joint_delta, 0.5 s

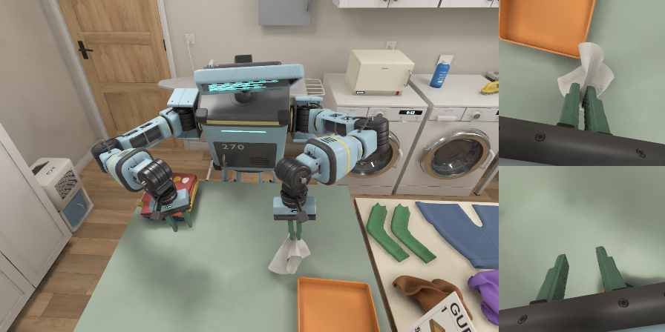R joints 111 42 -73 101 94 -93 45, 515 -170 165, 3 22 -98, 25 -95 -20, 37. L joints 138 32 -103 92 97 -88 55, 564 182 206, 16 11 -98, -4 -99 -12, 8. Torso joints 414. Base. Camera 1082 93 869, -78 -6 -62, -7 100 -1

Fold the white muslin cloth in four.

R485468517496484531306500 L500500500499500500500496 B500500500
